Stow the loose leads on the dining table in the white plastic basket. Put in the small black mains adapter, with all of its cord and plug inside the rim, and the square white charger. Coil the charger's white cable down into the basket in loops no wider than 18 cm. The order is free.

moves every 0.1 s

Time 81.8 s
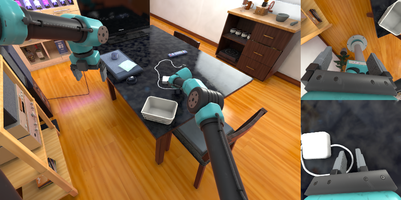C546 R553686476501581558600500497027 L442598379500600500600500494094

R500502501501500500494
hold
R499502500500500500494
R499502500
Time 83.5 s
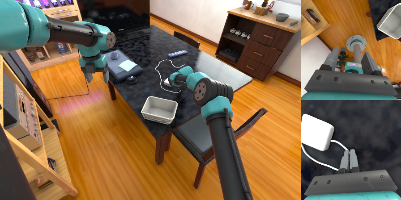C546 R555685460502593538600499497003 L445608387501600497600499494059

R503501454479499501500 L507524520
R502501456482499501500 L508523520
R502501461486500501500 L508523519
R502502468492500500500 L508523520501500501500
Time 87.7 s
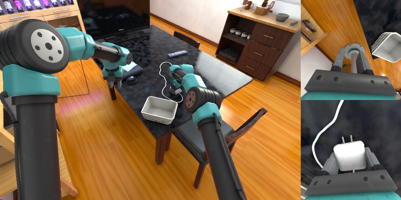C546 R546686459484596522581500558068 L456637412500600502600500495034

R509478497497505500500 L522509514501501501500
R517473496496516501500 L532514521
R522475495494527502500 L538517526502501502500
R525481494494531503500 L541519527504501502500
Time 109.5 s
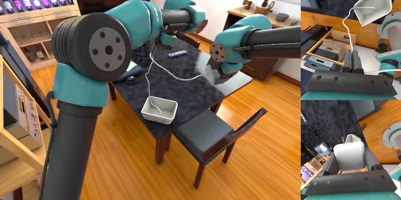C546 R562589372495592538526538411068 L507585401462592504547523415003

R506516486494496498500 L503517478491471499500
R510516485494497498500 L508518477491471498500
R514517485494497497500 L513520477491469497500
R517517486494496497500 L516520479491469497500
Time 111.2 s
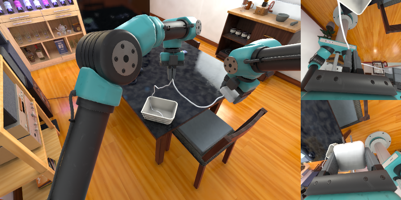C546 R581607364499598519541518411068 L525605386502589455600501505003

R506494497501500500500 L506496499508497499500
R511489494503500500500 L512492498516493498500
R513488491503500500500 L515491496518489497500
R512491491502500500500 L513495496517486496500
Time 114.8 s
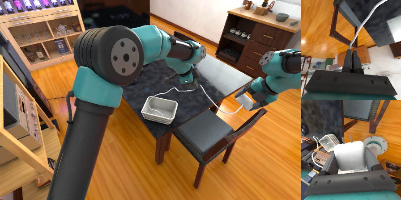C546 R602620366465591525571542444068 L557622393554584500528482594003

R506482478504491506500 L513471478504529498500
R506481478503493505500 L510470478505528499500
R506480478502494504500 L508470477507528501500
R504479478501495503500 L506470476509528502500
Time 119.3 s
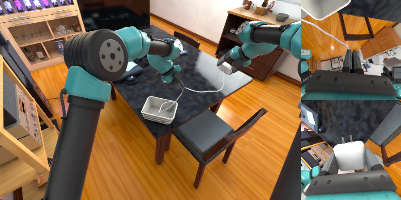C546 R593612420462585536585548476068 L541628399560578486565463567003

R489504540503501501500 L493519534503489502500
R489504539504502501500 L492519533503487503500
R490503535505502501500 L492517529503484504500
R490504532506502501500 L492519527501481506500
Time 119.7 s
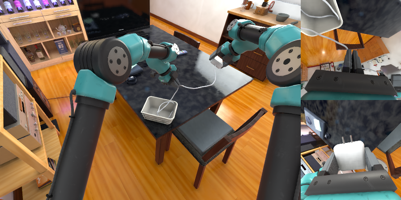C546 R589614437461582541583550477068 L538637413558581500552463576003

R488503525507503501500 L491518521499480506500
R487505518505503501500 L491520514497480506500
R485507509501503502500 L490523504495481507500
R484512501496502504500 L490525495493484507500
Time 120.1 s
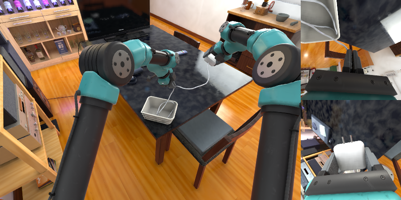C546 R583617445462579548582553477068 L534646419548587512531471590003

R484515492492502505500 L489527486492488507500
R482519485488501505500 L488531481491492506500
R481521481488500506500 L488533478492495505500
R479523482490500506500 L488534477493496504500
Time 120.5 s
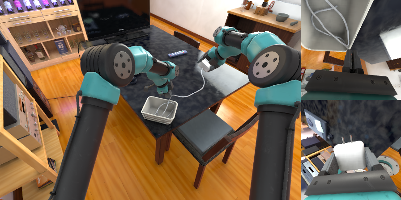C546 R575624440456582536577555468068 L529659412539592507520484597003

R479524485492500506500 L488534479495497502500
R479523490494500506500 L489534485498498501500
R481522494495499506500 L490531490502498501500
R484518498496499505500 L491525495504498500500
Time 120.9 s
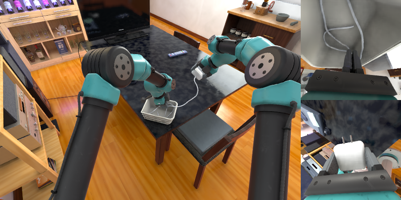C546 R566635435449581528572558462068 L524673405536593506516488598003

R488514501498499504500 L493520499504498499500
R491510502499499503500 L496515501504499499500
R496505502 L498507501
hold
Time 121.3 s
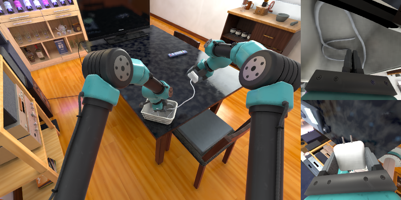C546 R562639436445579525570561462068 L522679405538592511515482597003

hold
hold
L500500500500500500527
hold
hold
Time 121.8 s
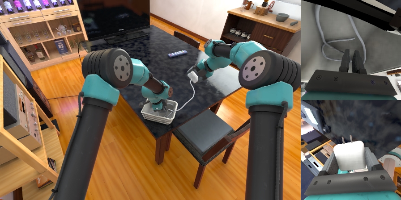C546 R562639436445579526570561462068 L522679405538592511515482597016

hold
hold
hold
L500493500
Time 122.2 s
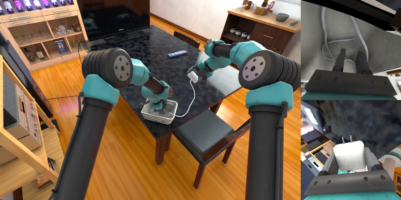C546 R562639436445579526570561462068 L522679405537592511515482597030

L500479501
R499499498502496500500 L500464501
R497500495507488500500 L499453500
R492501491512481499500 L493450501501502501540
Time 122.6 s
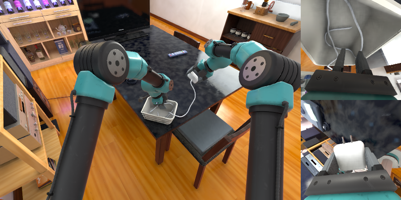C546 R562639435443578525573562470068 L521665405537592511515482597030

R487503487514476498500 L482453505503505502540
R482503483515473498500 L470464509506512504540
R479503480515470499500 L462477511510522507540
R476501479514469500500 L461489511512529509540
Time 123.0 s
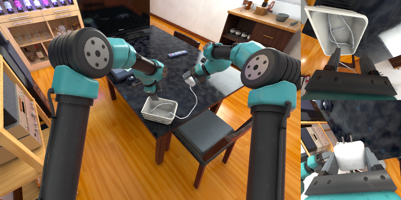C546 R554641428436575518577562515068 L510649409534593513534475591058

R474499477513469502500 L463493510512531510536
R472497475511468503500 L465493509512532510500
R471497474510468503500 L468494509512531510500
R468497474510468503500 L469495509511531511500
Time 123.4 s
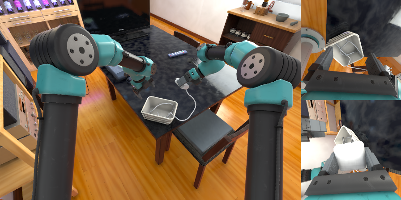C546 R542640417430571498557558559068 L495646413527595516575469559093

R467496473511468503500 L470494509510532512500
R466497474513469504500 L471494508509532512500
R465498474515470506500 L472495508509531511500
R463499475516471509500 L471495508508531511500
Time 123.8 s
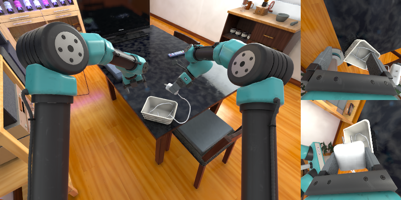C546 R528639406431569479518545587068 L482644417519596519597479513094

R463500475516472511500 L472494508507532512500
R464502476515472513500 L472495508507532513500
R465503477513473514500 L473495508506532513500
R467504477511474515500 L473495508505532513500
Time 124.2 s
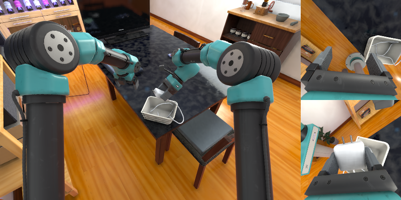C546 R511640395431562464473523593068 L469642420511597522593498464094

R468505477509474515500 L473496509505532513500
R471507479507475513500 L473496510504532513500
R474508481505476512500 L473497511504532514500
R478509484505476511500 L473497513503532514500
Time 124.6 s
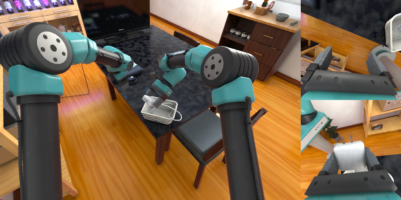C546 R499643386436553445437504577068 L458640424503597525564518425094

R483510488505477510500 L474499514502532514500
R487510495506479510500 L475502517501531514500
R490511501507481510500 L477504521500532515500
R494510506508483510500 L483509524500532515500
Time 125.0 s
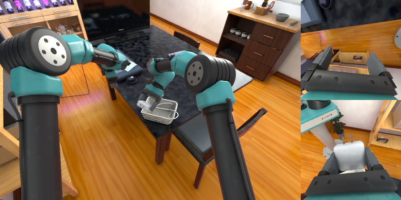C546 R493647383448550431416487553068 L447640432495596528517528406094

R499510511510484510500 L493514528499532515500
R503509515510487509500 L502519530499531515500
R506508517510489508500 L507522531499531515500
R508506516511492506500 L508520528500527514500
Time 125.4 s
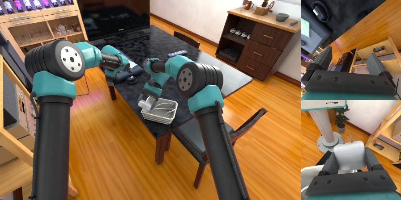C546 R493651389456554428410468531068 L446648445487594531465525409094

R510504515511494504500 L508518524502522511500
R510502512510496502500 L506511516503514507500
R508501509508498500500 L503505507
R506500505506499500500 L501501502
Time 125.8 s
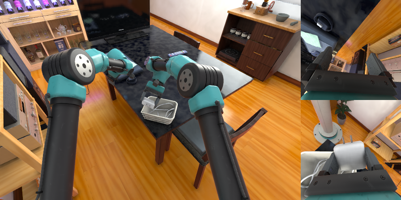C546 R497653394459563434410461519068 L449653452484592536443521420094

R504500503504499500500
L500500500
hold
R500500500
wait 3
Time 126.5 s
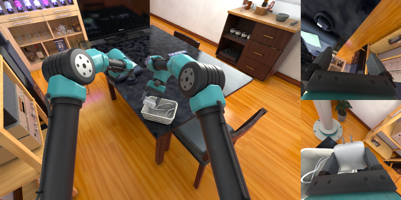C546 R498653395459565436410461517068 L449653452484592536444522420094

R507501504505499498500 L506506508502505503500
R514502507511499496500 L512511517505512507500
R521504509517498494500 L517515523507518511500
R524507508520497492500 L517516525509521514500
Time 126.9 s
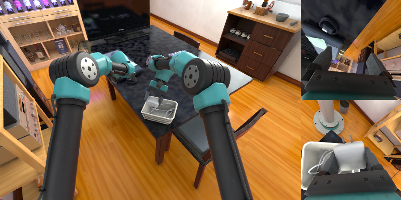C546 R504654398464576446407463510068 L453657458481588545430520431094

R527514506521496490500 L519518527509523517500
R526521503521494489500 L519517527510523518500
R523526501518492489500 L520517527511521518500
R519529500516490490500 L520518528511519517500
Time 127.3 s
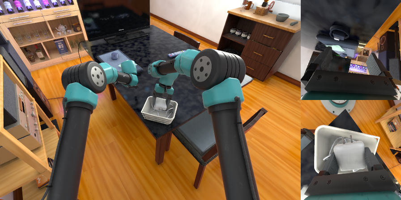C546 R515663399481593469403477492068 L461664470478574563408506460094

R515529499514491491500 L518515524510513511500
R512527499512492492500 L513511518508507505500
R508524500510492492500 L507506510505503501500
R506521501509493493500
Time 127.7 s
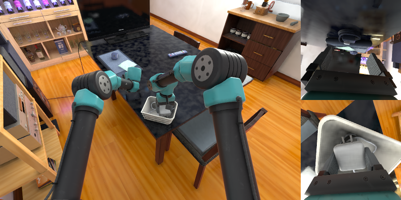C546 R520675399496599485403492476068 L467670477479565573404500473094

R503516501508495494500
R502513501506497495500
R500509501504498496500
R500505500502498498500
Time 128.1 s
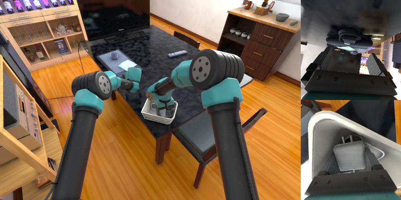C546 R521680400504600494405502470068 L467670477479564574404500473094

R500501500501499499500
R500500500
hold
hold
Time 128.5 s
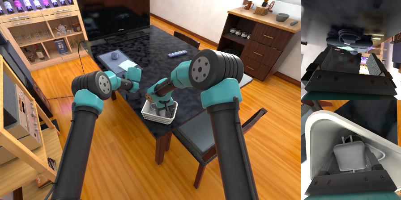C546 R521681400505600495405503469068 L467670477479564574404500473094

R500501500498500500506 L500507509496500501500
R500502500496500500500 L499514517492501501500
R500502500496500499500 L500520521493503500500
R500501499495500499500 L499520523497503500500
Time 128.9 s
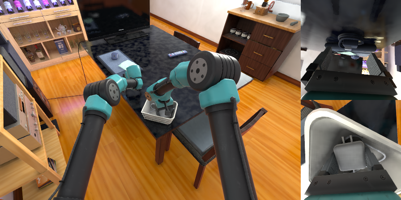C546 R521682399506599490405503469068 L467676485481570568403498476094

R501502500495500499500 L500520521501502500500
R501502500494500499500 L500517516506501500500
R500502499494500499500 L498514512508501500500
R499503499495500499510 L498512509507501500496
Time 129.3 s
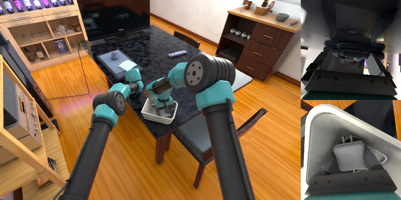C546 R521682399507598482405502469068 L467683491482565574403500477093

R500502500497500499507 L499508506
L500504503502500500496
hold
L500500500500500500496
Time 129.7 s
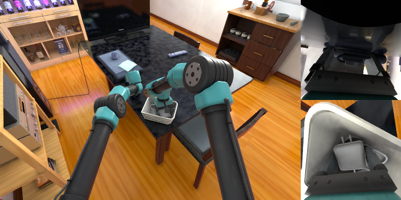C546 R521683399508598480405502469075 L466684492483563576403500477082

hold
L500500500500500500496
L500500500
L500500500500500500496
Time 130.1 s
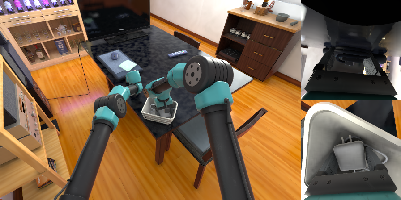C546 R521683399508598480405502469075 L466684492482563576403500477074

hold
L500500500500500500496
hold
L500500500500500500496
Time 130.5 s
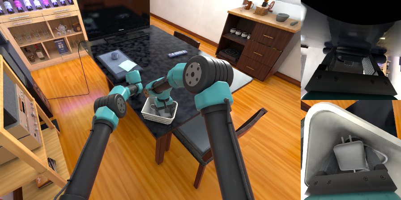C546 R521683399508598480405502469075 L466684492482563576403500477067

hold
L500500500500500500496
hold
L500500500500500500496
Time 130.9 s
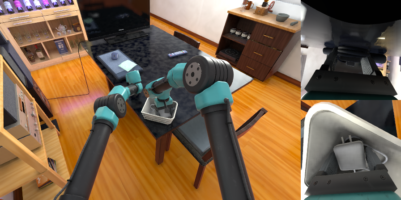C546 R521683399508598480405502469075 L466684492482563576403500477060

hold
L500501500500500500496
hold
L500502500500500500496
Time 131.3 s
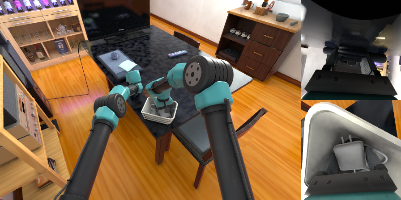C546 R521683399508598480405502469075 L466684492482563576403500477056

hold
L500501500
R500491500 L500495499
R500478500 L501487497500500499496
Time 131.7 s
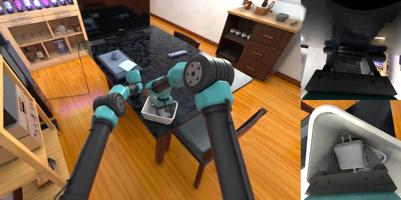C546 R521680399508598480405502469075 L467682492482563576403500477055

R500464500 L502478496
R501455500 L502474495500500500506
R502451500501508500500 L502476495
R505451500503519500500 L502480495
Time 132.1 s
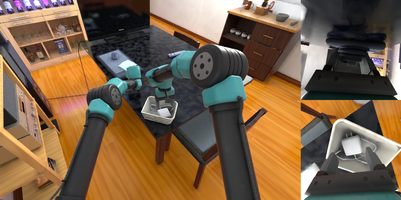C546 R522661399506598481403502478075 L467673490482563576403500477055

R512457499504527500500 L501487497
R520466497503531500500
R525474497503532501500
R526479497503532501500
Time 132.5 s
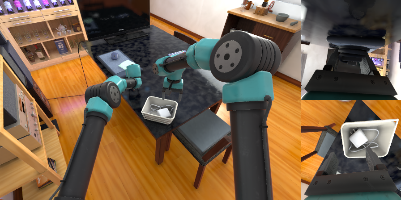C546 R530647398498599486403501523075 L468670489482563576403500477055

R527481497502532501500
R527483497501533502500
R526483497500533502500
R526483497500532502500
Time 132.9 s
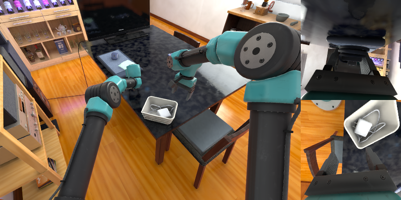C546 R542639397489599490426498567075 L468670489482563576403500477055

R526483497499532503500
R526483497499532504500
R527482497498532504500
R529481496498532504500
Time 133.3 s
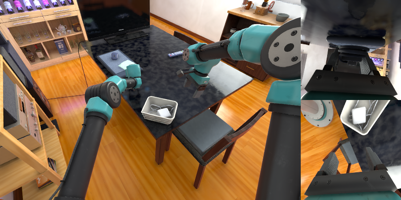C546 R554631395480598496466497594075 L468670489482563576403500477055

R530480496497531504500
R532478496497531505500
R530481497498526504500
R524484497499519503500
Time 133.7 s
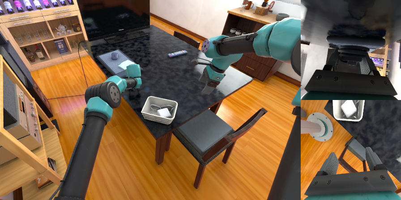C546 R567623394474596503508499600075 L468670489482563576403500477055

R515490499499511502500
hold
hold
hold
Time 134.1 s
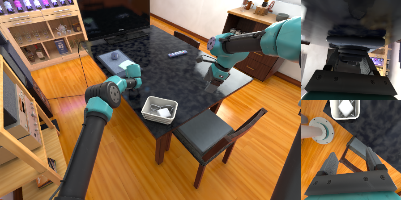C546 R569621394473596504514500599075 L467670489482563576403500477055

L505493488494497497500
L511486474488493494500
R500500499 L517478462484489492500
L520477455481484490500
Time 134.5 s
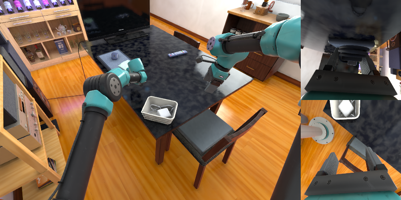C546 R569621394473596504514500599075 L472664477481577561406504465055

L521475450479480490500
L522477448477477492500
L523479446477475494500
L525483445478474496500
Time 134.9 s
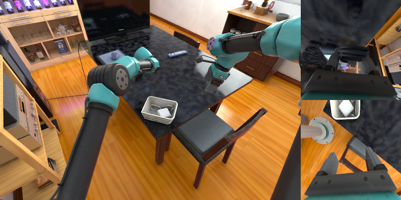C546 R569621394473596504514500599075 L481654455475593526424498434055

L524488446484474498500
L525493446491475499506
L524496446497477499500
L524500447501479500500
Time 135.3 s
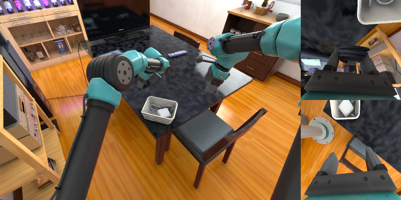C546 R569621394473596504514500599075 L491652432472596507452492413054

L524501448503481500500
L524502448503483499500
L523505450502489499500
L520511455500495500500
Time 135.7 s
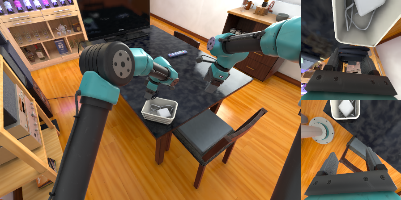C546 R569621394473596504514500599075 L501654410471596505470496405054

L513523469
L505533483
L500537493
L498533499
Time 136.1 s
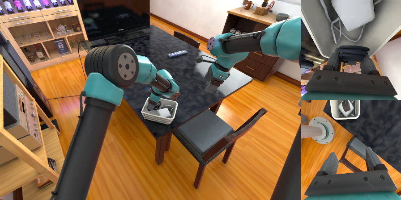C546 R569621394473596504514500599075 L503668404471596504471495404054

L498529501
L497526501
L498521501
L498516501
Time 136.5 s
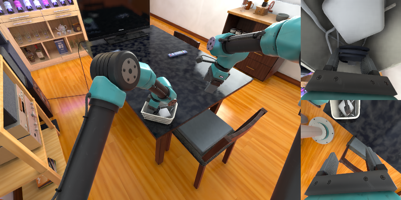C546 R569621394473596504514500599075 L502678404471596504471495404054

L499510500
L499504500
hold
hold
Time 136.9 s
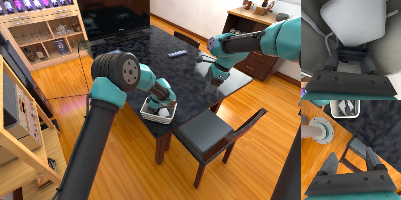C546 R569621394473596504514500599075 L502680404471596504471495404054

hold
L499500500500500500519
hold
hold
hold
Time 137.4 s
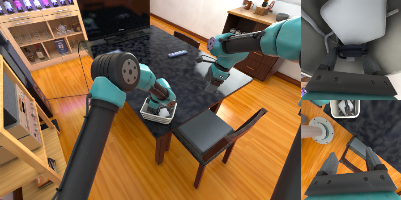C546 R569621394473596504514500599075 L502680404471596504471495404073

hold
hold
L500495500
L500487500
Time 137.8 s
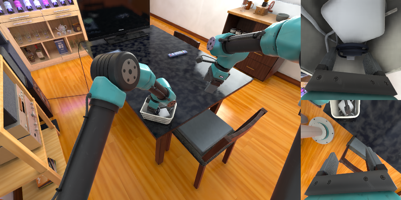C546 R569621394473596504514500599075 L502678404471596504471495404073

L501478500
L501472500
L500464500
L499458500500499499500
